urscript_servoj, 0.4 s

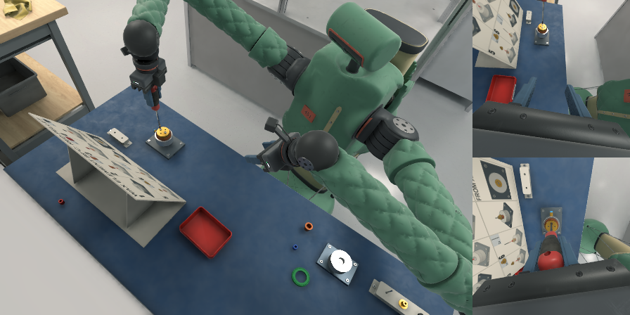R joints -38 121 60 114 118 -95 -64, 633 -342 232, 0 0 -100, -92 -38 0, 32. L joints 105 49 -71 125 -58 67 -9, 548 30 270, 0 -67 -75, -100 0 0, 58. Torso joints 454. Base. Camera 936 282 900, -43 -36 -82, -73 68 8
servoj([-0.6667, 2.1037, 1.0496, 1.9833, 2.0651, -1.6587, -1.1097]) # right
rq_move(180) # right
servoj([1.8250, 0.8606, -1.2457, 2.1812, -1.0184, 1.1613, -0.1550]) # left
rq_move(122) # left
set_torso([0.454])
set_base([0.000, 0.000, 0.0000])

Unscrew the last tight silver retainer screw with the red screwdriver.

servoj([-0.5799, 2.1321, 0.9377, 1.9854, 2.0969, -1.6105, -0.2489]) # right
rq_move(255) # right
servoj([1.8241, 0.8612, -1.2464, 2.1824, -1.0198, 1.1602, -0.1551]) # left
set_torso([0.455])
set_base([0.000, 0.000, 0.0002])
